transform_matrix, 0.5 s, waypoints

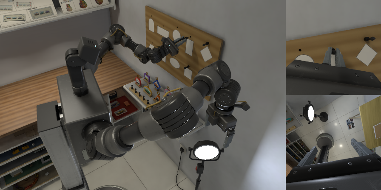R 502 -382 520, 0 0 -100, 0 -100 0, 110. L 729 286 585, 95 8 28, 19 -90 -39, 13. Base. Camera 30 -828 1209, 27 72 -63, 93 -37 -3
right matrix: 1.000 -0.001 0.000 0.502 -0.001 -1.000 0.001 -0.382 0.000 -0.001 -1.000 0.520; gripper: 0.110
left matrix: -0.224 0.195 0.955 0.729 -0.429 -0.899 0.083 0.286 0.875 -0.391 0.285 0.585; gripper: 0.013
base: 0.000 0.000 0.000

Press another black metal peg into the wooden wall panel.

right matrix: 1.000 -0.001 0.000 0.501 -0.001 -1.000 0.001 -0.383 0.000 -0.001 -1.000 0.519
left matrix: -0.223 0.190 0.956 0.735 -0.425 -0.902 0.080 0.288 0.877 -0.388 0.282 0.584; gripper: 0.000
